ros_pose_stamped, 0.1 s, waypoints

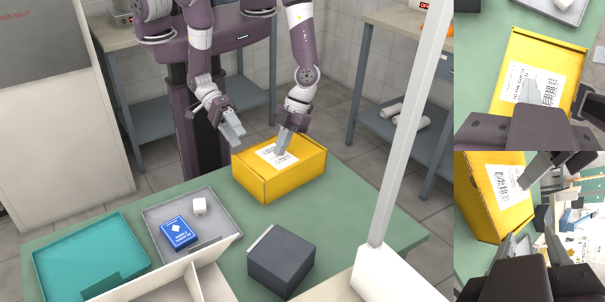R 428 -109 970, 88 9 -47, 47 5 88, 52. L 504 -17 934, 11 -46 -88, -98 -20 -2, 0. Base. Camera 1187 -496 1579, -72 33 -61, 46 88 -7
right_pose: {position: {x: 0.4277, y: -0.1095, z: 0.9699}, orientation: {x: 0.574, y: 0.637, z: 0.382, w: 0.345}}
right_gripper: {position: 0.0521}
left_pose: {position: {x: 0.5041, y: -0.0166, z: 0.9337}, orientation: {x: 0.751, y: -0.614, z: 0.194, w: 0.145}}
left_gripper: {position: 0.0000}
base: {forward: 0.0000, left: 0.0000, turn_left: 0.000}

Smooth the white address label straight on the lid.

right_pose: {position: {x: 0.4393, y: -0.2005, z: 1.0033}, orientation: {x: 0.572, y: 0.636, z: 0.386, w: 0.345}}
right_gripper: {position: 0.0701}
left_pose: {position: {x: 0.4985, y: -0.0173, z: 0.9249}, orientation: {x: 0.751, y: -0.614, z: 0.196, w: 0.145}}
base: {forward: -0.0003, left: 0.0004, turn_left: 0.000}
